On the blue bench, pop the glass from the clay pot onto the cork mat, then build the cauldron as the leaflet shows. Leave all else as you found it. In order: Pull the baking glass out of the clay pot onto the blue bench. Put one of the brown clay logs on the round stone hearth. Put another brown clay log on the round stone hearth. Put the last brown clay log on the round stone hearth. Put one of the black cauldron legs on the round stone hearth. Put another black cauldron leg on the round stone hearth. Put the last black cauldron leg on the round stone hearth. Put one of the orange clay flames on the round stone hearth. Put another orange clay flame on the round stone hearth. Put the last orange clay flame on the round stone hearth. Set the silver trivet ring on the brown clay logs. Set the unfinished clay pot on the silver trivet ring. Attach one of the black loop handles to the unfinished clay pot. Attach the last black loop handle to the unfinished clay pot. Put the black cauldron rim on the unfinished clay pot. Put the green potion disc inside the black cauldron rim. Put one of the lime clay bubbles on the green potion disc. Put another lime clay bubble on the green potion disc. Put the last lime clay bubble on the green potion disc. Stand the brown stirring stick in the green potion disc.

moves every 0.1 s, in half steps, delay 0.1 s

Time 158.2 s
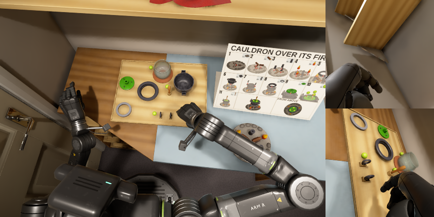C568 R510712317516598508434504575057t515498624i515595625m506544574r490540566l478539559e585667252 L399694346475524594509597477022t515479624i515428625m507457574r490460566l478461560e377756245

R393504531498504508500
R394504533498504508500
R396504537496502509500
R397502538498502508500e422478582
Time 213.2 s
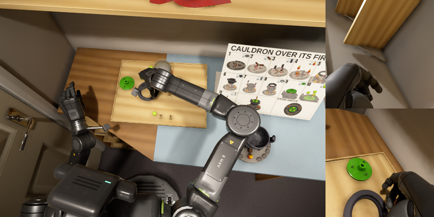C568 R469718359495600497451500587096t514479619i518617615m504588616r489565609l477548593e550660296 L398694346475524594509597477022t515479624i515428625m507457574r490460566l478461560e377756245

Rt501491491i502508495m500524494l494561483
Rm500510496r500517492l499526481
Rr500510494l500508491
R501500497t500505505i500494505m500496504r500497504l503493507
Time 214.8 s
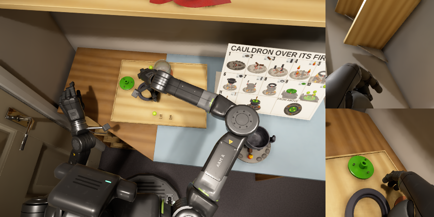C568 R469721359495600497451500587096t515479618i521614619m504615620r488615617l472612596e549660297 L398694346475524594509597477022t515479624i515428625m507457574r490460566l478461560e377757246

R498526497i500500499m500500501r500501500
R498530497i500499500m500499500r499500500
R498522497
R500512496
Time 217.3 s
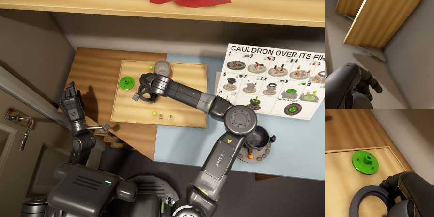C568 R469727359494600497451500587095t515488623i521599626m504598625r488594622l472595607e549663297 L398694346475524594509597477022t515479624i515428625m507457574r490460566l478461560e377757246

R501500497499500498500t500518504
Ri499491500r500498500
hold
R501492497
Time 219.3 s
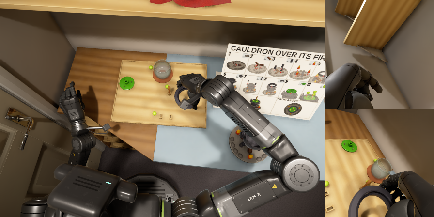C568 R517690333495600497451500587094t515488623i521597625m504596625r487592621l472592608e583662255 L399694346475524594509597477022t515479624i515428625m507457574r490460566l478461560e377756245

R596478447
R594478446
R595478448
R595478448
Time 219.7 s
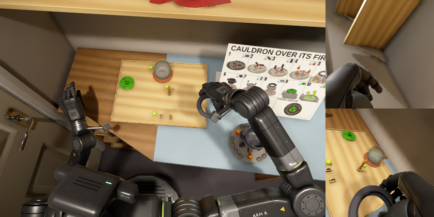C568 R534687323495600497451500587094t515488623i521597625m504596625r487592621l472592608e587669243 L399694346475524594509597477022t515479624i515428625m507457574r490460566l478461560e377756245

R595478448
R595476448
R595478448
R595484448
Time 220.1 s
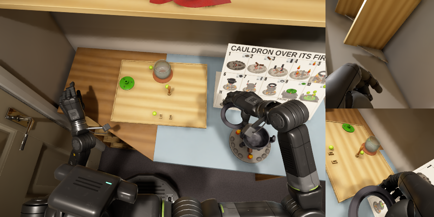C568 R555683311495600497451500587094t514488623i521597625m504596625r487592621l472592608e589676231 L399694346475524594509597477022t515479624i515428625m507457574r490460566l478461560e377756245

R594494450e498528469
R578526459e494536466
R555564471e494544457
R532580484e492538458
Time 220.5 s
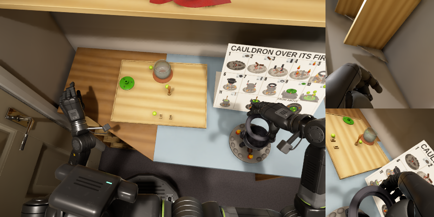C568 R574683301494600497451500587094t514488623i521597625m504596625r487592621l472592608e589683223 L399694346475524594509597477022t515479624i515428625m507457574r490460566l478461560e377757246

R514576492e491534461
R502554499
R497538499
R497520499t499516504i499490501m501495500r501498500
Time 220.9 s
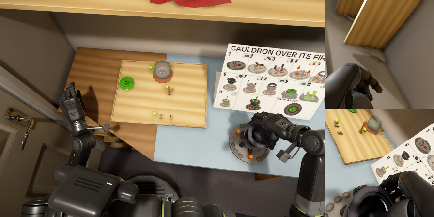C568 R578700298495600497451500587094t514488623i521597625m504596625r487592621l472592608e587690214 L399694346475524594509597477022t515479624i515428625m507457574r490460566l478461560e377756245

hold
hold
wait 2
R498496501
R498496504
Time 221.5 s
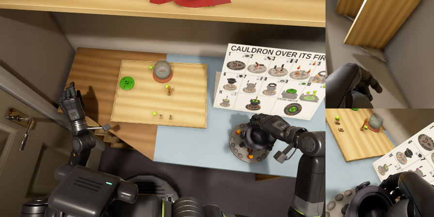C568 R578702298495600497451500587094t514488623i521597625m504596625r488591621l472592608e587690214 L399694346475524594509597477022t515479624i515428625m507457574r490460566l478461560e377756245

Rt501516504r500498501
hold
hold
hold
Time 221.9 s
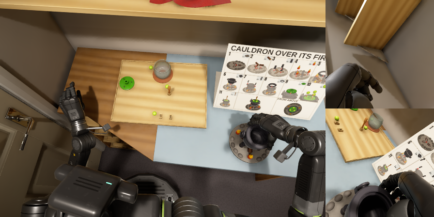C568 R578701299495600497451500587094t515488623i521597625m504596625r488591622l472592608e587690214 L399694346475524594509597477022t515479624i515428625m507457574r490460566l478461560e377756245

R497500499496500500500r500499500
R496504500488500500500
R495506503
R497506502496500500500
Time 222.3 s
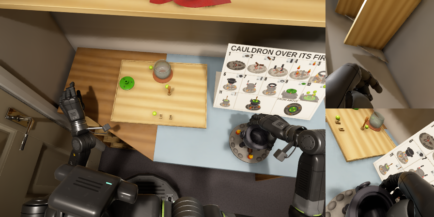C568 R578702298495600493451503587093t515488623i521597625m504595625r487591622l472592608e587689215 L399694346475524594509597477022t515479624i515428625m507457574r490460566l478461560e377756245

R497506499
R499506498
R498506501
R498504501t500514504
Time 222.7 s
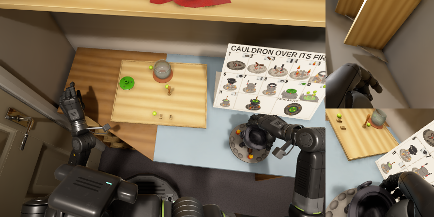C568 R578704298495599491451505587093t515488623i521597625m504595625r487591622l472592608e587689215 L399694346475524594509597477022t515479624i515428625m507457574r490460566l478461560e377756245

Rt500506502i500496501m500498500
Rt500501500i500501500m500501500r500501500
Rt500499500l500501500
Rt500499500i500502500m500502500r500502500l500502499
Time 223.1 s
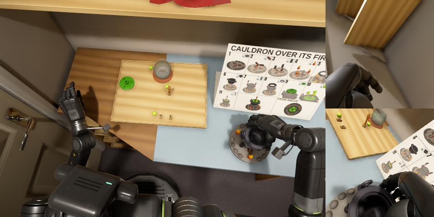C568 R578705299495599491451505587096t515487622i521598625m504596625r487591622l472592608e587689215 L399694346475524594509597477022t515479624i515428625m507457574r490460566l478461560e377756245

R497498499t500498499i500502500m500502500r500503500l500503499
Rt500496498i500504500m500504500r500504500l500505498
Rt500491495i500511496m500515497r500514499l500510495
Rt498491494i500513494m500517495r500519496l500515492
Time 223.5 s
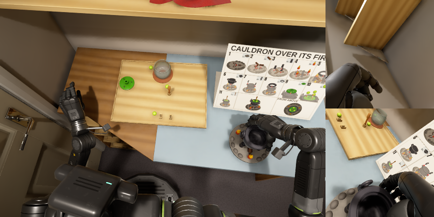C568 R578705299495599491451505587096t515484622i521602625m504599625r487594622l472594607e587689215 L399694346475524594509597477022t515479624i515428625m507457574r490460566l478461560e377756245

Rt500494496m500512495r500516495l500513492
Rt501500499r500509496
Rt500503501l500504497
Rt498503501l500504497
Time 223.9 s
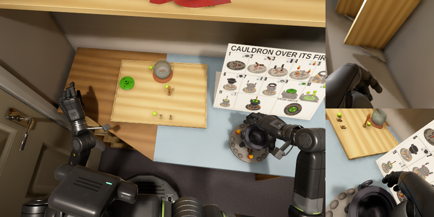C568 R578705299495599491451505587096t515476616i521614619m504615620r487614618l473607601e587689215 L399694346475524594509597477022t515479624i515428625m507457574r490460566l478461560e377756245

hold
Rt502500500
Rl499504497
R498484501t502500500
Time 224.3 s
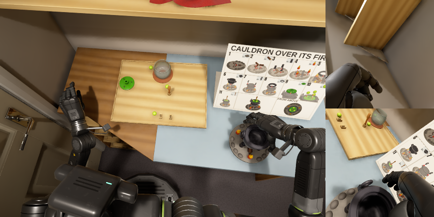C568 R578705299495599491451505587096t514479618i521615619m504615620r487615617l473608600e587689215 L399694346475524594509597477022t515479624i515428625m507457574r490460566l478461560e377756245

R498462501
R478450510500498500500l499504497
R449452525500494500500
R424468540502492499500
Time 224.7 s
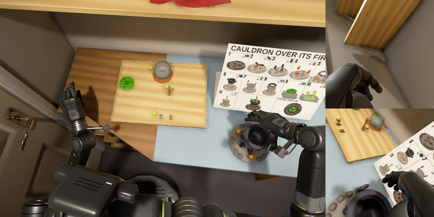C568 R577699299495599491450505587096t516479618i521615619m504615620r487615617l473610598e588687218 L399694346475524594509597477022t515479624i515428625m507457574r490460566l478461560e377756245

R406486550502490499500
R398500552502488499500
R397506553503488501500
R397510553503488501500
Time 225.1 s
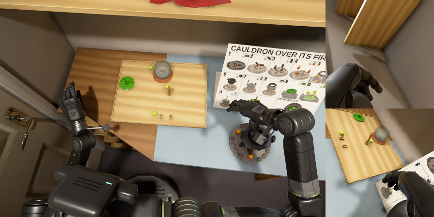C568 R556695310496600492443505582096t516479618i521615619m504615620r487615617l472612597e589678230 L399694346475524594509597477022t515479624i515428625m507457574r490460566l478461560e377756245

R398512552503486501500
R398514552503484501500e488460567
R397516553504484500500e482456573
R398516552504486500500e478456575
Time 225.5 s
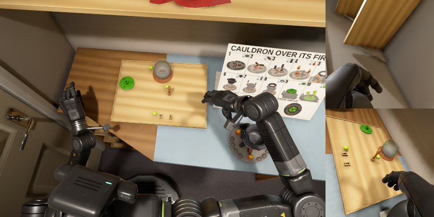C568 R537698320497600492436504576096t516479618i521615619m504615620r487615617l472612597e588671241 L399694346475524594509597477022t515479624i515428625m507457574r490460566l478461560e377756245

R398518552504486500500
R398516552504484500500
R398518552504484500500
R400518551504484500500e450474586
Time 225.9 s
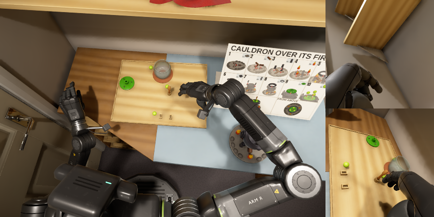C568 R516702332498600494427503569096t516479618i521615619m504615620r487615617l472612597e582663259 L399694346475524594509597477022t515479624i515428625m507457574r490460566l478461560e377756245

R401518553504484500500e443476586
R399516554504484500500e436482585
R398518552503484501500e432492583
R398518552503484501500e427498577
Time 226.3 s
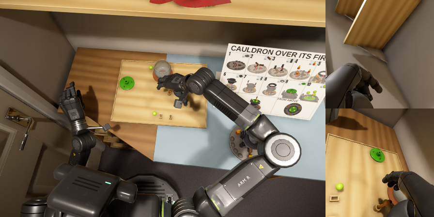C568 R494706343499600496420502559096t516479618i521615619m504615620r487615617l472612597e570658277 L399694346475524594509597477022t515479624i515428625m507457574r490460566l478461560e377756245

R400518551505486501500e422502573
R398518552504486500500e414508571
R400518551504486500500e409516566
R398518552504486500500e402520561
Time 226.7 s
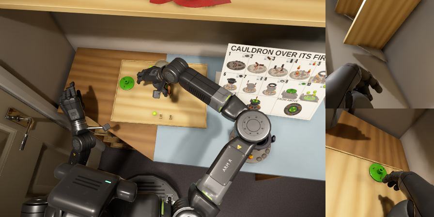C568 R473710355500600497413501550096t516479618i521615619m504615620r487615617l472612597e553658294 L399694346475524594509597477022t515479624i515428625m507457574r490460566l478461560e377757246

R400520551504488500500e402520550
R410520545504490500500e406522541
R422518541503492501500e412526532
R444514530503496501500
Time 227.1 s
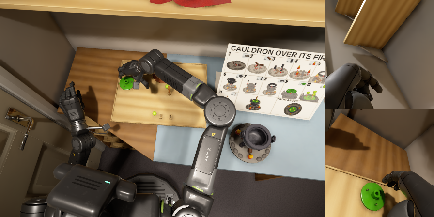C568 R450716367500600499409501541096t516479618i521615619m504615620r487615617l472612597e527664307 L398694346475524594509597477022t515479624i515428625m507457574r490460566l478461560e377756245

R462514522503498501500
R479506512503498501500
hold
hold
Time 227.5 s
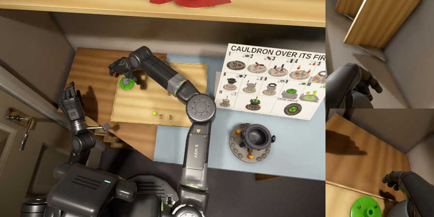C568 R443718371500600499408500539096t516479618i521615619m504615620r487615617l472612597e520666309 L398694346475524594509597477022t515479624i515428625m507457574r490460566l478461560e377757245

hold
hold
hold
R502498496
hold
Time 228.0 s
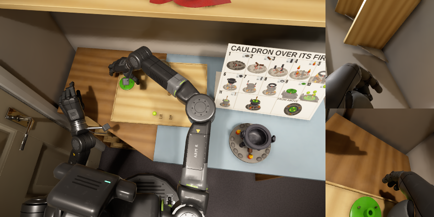C568 R443718371500600500408500539096t516479618i521615619m504615620r487615617l472612597e521666309 L398694346475524594509597477022t515479624i515428625m507457574r490460566l478461560e377756245

hold
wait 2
Rt500501501i499498501m500489502r500497501
Rt500503503i497495503m500458496r500474502l500487507
Rt500507505i495493504m501439476r501435484l503455509
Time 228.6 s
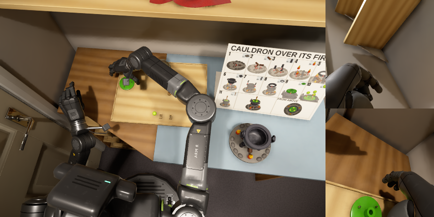C568 R443718371500600500408500539096t515480618i521613620m504607621r487613618l472612597e521666309 L398694346475524594509597477022t515479624i515428625m507457574r490460566l478461560e377756245

Rt500508504i495493503m502446456r502433458l506432485
Ri497495502r502459450l506445456
Rr501489467l503476456
Rm501498493l500498478
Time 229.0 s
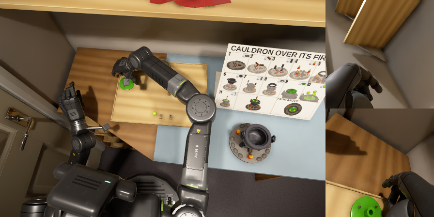C568 R443718371500600500408500539072t515488623i515606623m506544579r489540573l478538573e521666309 L398694346475524594509597477022t515479624i515428625m507457574r490460566l478461560e377756245

Rm500500496r501501497l501500496
Rr501500498l501500498
Rm500500499
Rt500510502i500490502r500500499
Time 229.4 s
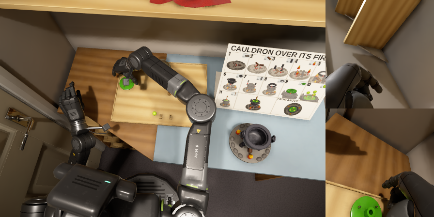C568 R443718371500600500408500539071t515488623i515606624m506544574r490540566l479539561e521666309 L398694346475524594509597477022t515479624i515428625m507457574r490460566l478461560e377756245

R502496499t500516502i500485502l500500499
Rt500515501i500485501
Rt500511500i500489500
Rt499510500i500490500
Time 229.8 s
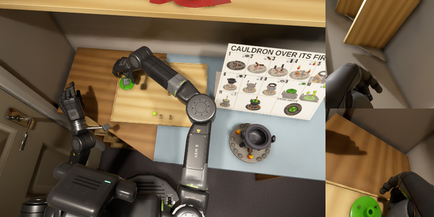C568 R443718371500600500408500539045t516505625i515588626m506544574r490540566l479539560e521666309 L398694346475524594509597477022t515479624i515428625m507457574r490460566l478461560e377756245

Rt500513500i500489500
Rt500511500i500489500
Rt500509500i500488500
Rt500508500i500494500
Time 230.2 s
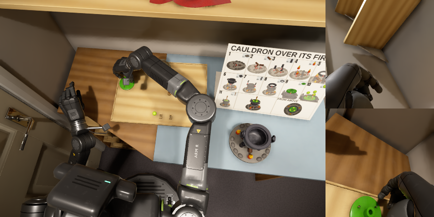C568 R443718371500600500408500539025t515519625i515574626m506544574r490540566l479539560e521666309 L398694346475524594509597477022t515479624i515428625m507457574r490460566l478461560e377756245

Rt500498500
R501508497t500504499i500493499m500500499l500500499
R501524497t500501500i500498500m500500501
R501532497t500506499i500495499m500500499
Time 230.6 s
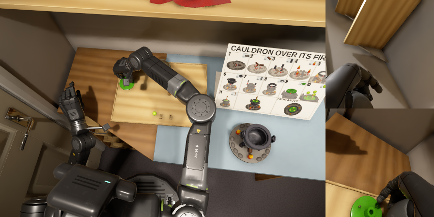C568 R443721371500600500408500539018t515522624i515568625m506543574r490540566l478539559e521668309 L398694346475524594509597477022t515479624i515428625m507457574r490460566l478461560e377756245

R502524499t500502500i500501500m500500501l501500500
R501514497
hold
hold
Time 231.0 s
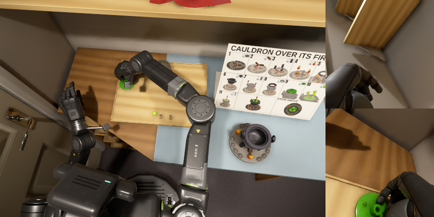C568 R443725371500600500408500539016t515525624i515568625m506543574r490540566l479539559e521670309 L398694346475524594509597477022t515479624i515428625m507457574r490460566l478461560e377756245

R502496499
Rt500505500i500496500
R502498499
Rt500505500i500495500
Rt500504500i500495500
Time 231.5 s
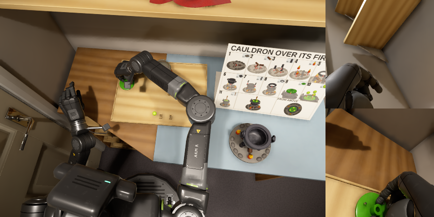C568 R443725371500600500408500539011t515529624i516565625m506543575r490540566l479539559e521670309 L398694346475524594509597477022t515479624i515428625m507457574r490460566l478461560e377756245

Rt500504500i500495500
Rt499504500i500495500
Rt500501500i500498500
Rt501505498i501494498m500500499r500500499
Rt501509497i502490497m500500497r500500497l500500498
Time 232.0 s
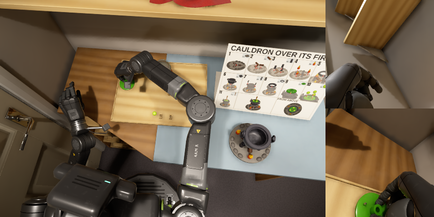C568 R443725371500600500408500539006t515531625i515561626m506543575r490540566l479539559e521670309 L398694346475524594509597477022t515479624i515428625m507457574r490460566l478461560e377756245

Rt501512496i502489496l501500497
Rm500500497r500500497
Rt501512497i502489497m500500497r500500497l501501497
Rm500500497r500500497
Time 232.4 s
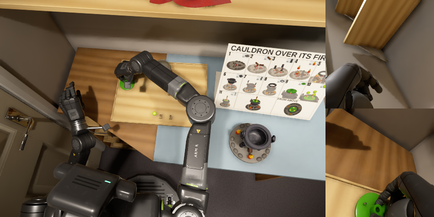C568 R443725371500600500408500539004t516532624i516560625m506544571r490540562l479539556e521670309 L398694346475524594509597477022t515479624i515428625m507457574r490460566l478461560e377756245

Ri501489496m500500497r500500497l500500498
Rm500500497r500500497l500500498
R501492497
R501482497m500500497r500501498l500501498
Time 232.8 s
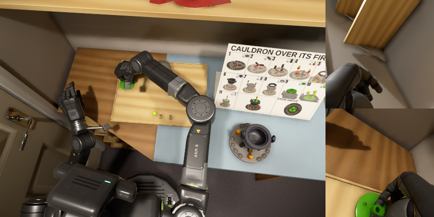C568 R443725371500600500408500539005t516532624i516560625m507544567r490540559l479540553e521670309 L398694346475524594509597477022t515479624i515428625m507457574r490460566l478461560e377756245

R515464489500502500500e517474493
R538446478500506500500m500500497l500501499e546456483
R563440466500508500500m500501498r499501499l500501499
R581448456500510500500
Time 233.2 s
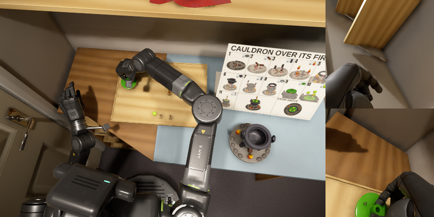C568 R450715367500600500409500542005t516533624i516560625m507544564r490541557l479541551e530662306 L398694346475524594509597477022t515479624i515428625m507457574r490460566l478461560e377756245

R589456451500512500500
R596462449500514500500m500500499r500502499l500501500e596470447
R596466447498516501500e592470440
R596470447497516499500
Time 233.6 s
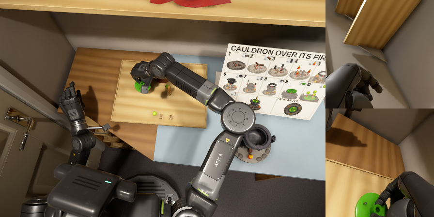C568 R470707356499600501414499551005t516533624i516560625m507545563r490543556l478542551e550656295 L398694346475524594509597477022t515479624i515428625m507457574r490460566l478461560e377756245

R596472447497516499500
R597472448499516498500
R596474447499516498500e573500423
R596476447499518498500e569506419
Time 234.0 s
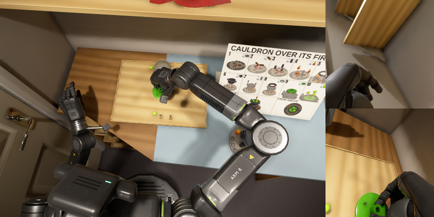C568 R488702347500600501420500560005t516533624i516560625m507545562r490543556l478542551e564655283 L399694346475524594509597477022t515479624i515428625m507457574r490460566l478461560e377757245

R596476447499518498500e566512414
R598476446498518501500e558520413
R597474448498518501500e551524413
R597478448499518498500
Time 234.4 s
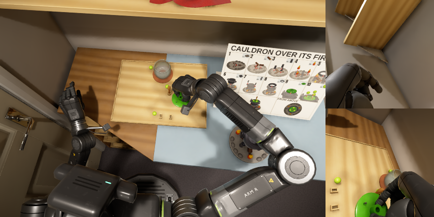C568 R511697334499600501430499572005t516533624i516560625m507545562r490543556l478542551e580659260 L399694346475524594509597477022t515479624i515428625m507457574r490460566l478461560e377756245

R595476448498518497500
R595476448499518498500
R596476447499518498500
R597478448499518498500
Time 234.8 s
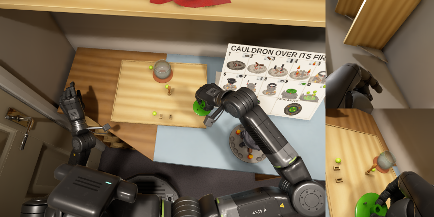C568 R532693323499600501440499580005t516533624i516560625m507545562r490543556l478542551e587668242 L399694346475524594509597477022t515479624i515428625m507457574r490460566l478461560e377756245

R597480448497518499500
R597482448497516499500
R599486447499516498500
R599490447499516498500
